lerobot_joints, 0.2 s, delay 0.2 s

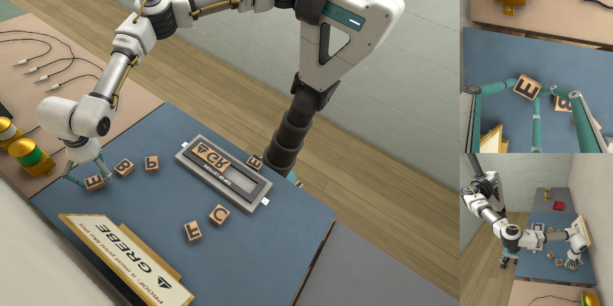R joints 77 35 -92 64 84 -76 -135, 698 -308 29, 0 0 -100, -97 25 0, 39, tips 0 -54 199, 10 6 199, -10 6 199. Torso joints 444. Base. Camera 760 207 779, -48 -32 -81, -68 73 11
{"j1.pos": 76.6, "j2.pos": 34.5, "j3.pos": -92.4, "j4.pos": 64.0, "j5.pos": 83.8, "j6.pos": -75.9, "j7.pos": -135.0, "grip.pos": 22, "thumb_x.pos": 0.0, "thumb_y.pos": -53.8, "thumb_z.pos": 198.9, "index_x.pos": 10.1, "index_y.pos": 6.4, "index_z.pos": 199.3, "middle_x.pos": -10.2, "middle_y.pos": 6.4, "middle_z.pos": 199.5, "t1.pos": 443.9, "forward.pos": 0.0, "left.pos": 0.0, "turn_left.pos": 0.0}

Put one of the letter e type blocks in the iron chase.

{"j1.pos": 80.6, "j2.pos": 40.6, "j3.pos": -91.8, "j4.pos": 80.8, "j5.pos": 83.6, "j6.pos": -80.5, "j7.pos": -116.5, "grip.pos": 14, "thumb_x.pos": 0.0, "thumb_y.pos": -42.6, "thumb_z.pos": 198.6, "index_x.pos": 6.8, "index_y.pos": -0.9, "index_z.pos": 197.2, "middle_x.pos": -7.2, "middle_y.pos": -0.6, "middle_z.pos": 197.4, "t1.pos": 443.8, "forward.pos": 0.0, "left.pos": 0.0, "turn_left.pos": 0.0}
